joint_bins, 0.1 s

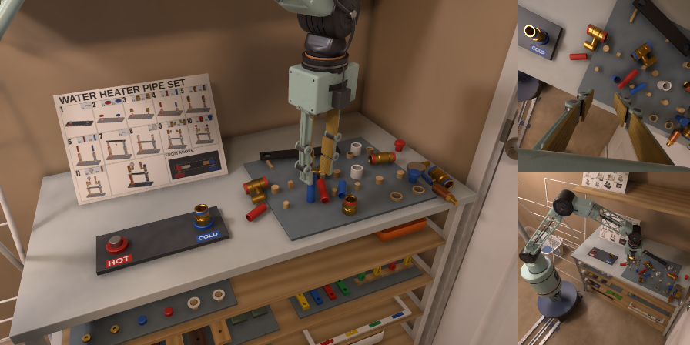R joints 21 42 83 1 57 97, 846 -313 148, -1 2 -100, 88 -48 -2, 52. Torso joints 11. Base. Camera 137 -496 623, 75 35 -55, 40 -92 -4

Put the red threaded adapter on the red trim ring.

131 134 119 128 130 112 76 128 128 128 128
